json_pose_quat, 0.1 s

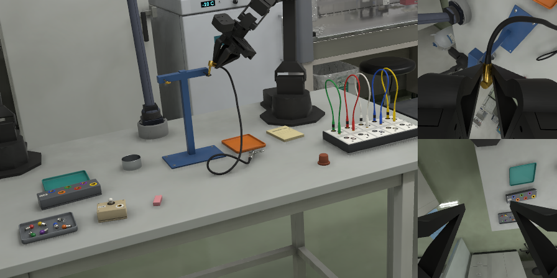R 300 -471 323, 3 -2 -100, 0 100 -2, 66. L 272 168 273, -25 -61 -75, 80 31 -52, 11. Camera 1918 -239 674, -92 20 -35, 25 96 -9
{"right": {"position": [0.300, -0.471, 0.323], "rotation": [0.014, 0.002, 1.000, -0.009], "gripper": 0.066}, "left": {"position": [0.272, 0.168, 0.273], "rotation": [0.051, 0.472, 0.807, -0.350], "gripper": 0.011}}

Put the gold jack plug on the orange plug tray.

{"right": {"rotation": [0.015, 0.002, 1.000, -0.010]}, "left": {"position": [0.269, 0.174, 0.288], "rotation": [0.019, 0.469, 0.819, -0.330], "gripper": 0.001}}
